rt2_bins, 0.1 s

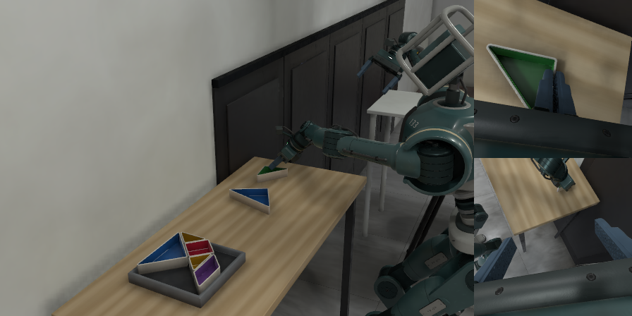R 315 -380 322, 51 54 -67, 86 -36 36, 110. L 626 -147 36, 68 2 -74, 3 -100 0, 3. Base. Camera 13 1578 841, 37 -84 -39, -92 -39 -3

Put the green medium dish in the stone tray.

0 128 128 128 128 128 128 0 128 128 132 128 128 128 255 128 128 128
